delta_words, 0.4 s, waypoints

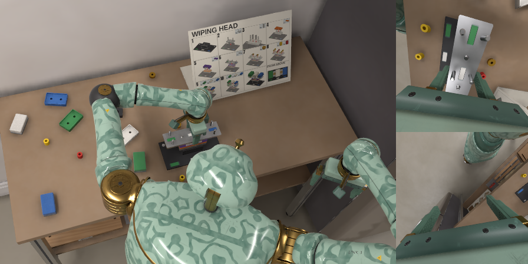R 509 1198 528, 0 100 0, -95 0 30, 110. L 112 1410 808, 0 100 0, -32 0 95, 58. Base. Camera 1506, 8 86 50, 100 -9 0

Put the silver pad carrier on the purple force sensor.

R right 0 L down 4 tipright 1 close 10 B500500500
